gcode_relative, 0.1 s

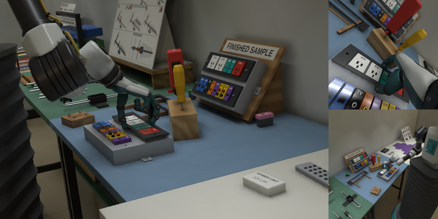R 231 -403 57, 0 0 -100, 50 -87 0, 60, tips 15 9 124, 23 85 125, 6 85 125, -10 42 56, -22 42 51. Base. Camera -1176 -692 455, 96 15 -25, 12 -99 -10

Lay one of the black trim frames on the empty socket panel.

G91 G1 X0.0 Y0.0 Z0.0 A0.0 B0.0 C0.0 S45.9
